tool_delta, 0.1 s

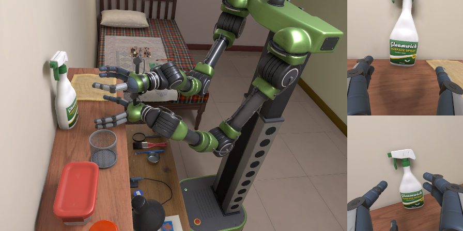R -172 497 753, -100 0 -1, -1 10 99, 76, tips 0 -47 146, 12 46 147, -12 46 147. L -173 637 767, -100 7 -1, -1 0 100, 126, tips 0 75 145, 12 -74 147, -12 -74 147. Camera 1296, 8 63 77, 99 -12 0

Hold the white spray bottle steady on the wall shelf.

R500500501500500500501t500500500i500500500m500500500 L501499503
